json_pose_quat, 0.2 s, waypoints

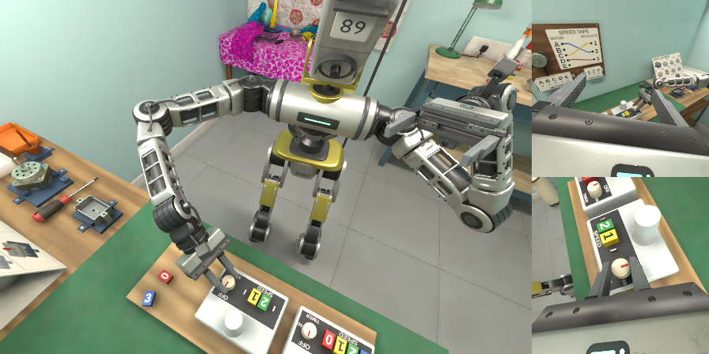R 542 -105 80, 23 66 -71, 94 -33 0, 30. L 350 171 444, 77 -63 -7, -62 -74 -25, 110. Base. Camera 711 -8 678, -65 -13 -75, -28 96 8
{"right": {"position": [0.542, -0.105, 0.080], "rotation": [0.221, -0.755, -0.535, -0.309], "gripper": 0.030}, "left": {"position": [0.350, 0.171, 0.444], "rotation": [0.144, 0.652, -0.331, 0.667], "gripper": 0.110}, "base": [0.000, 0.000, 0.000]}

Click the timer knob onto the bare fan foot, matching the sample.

{"right": {"position": [0.542, -0.105, 0.074], "rotation": [0.220, -0.755, -0.535, -0.309], "gripper": 0.000}, "left": {"position": [0.350, 0.171, 0.445]}}
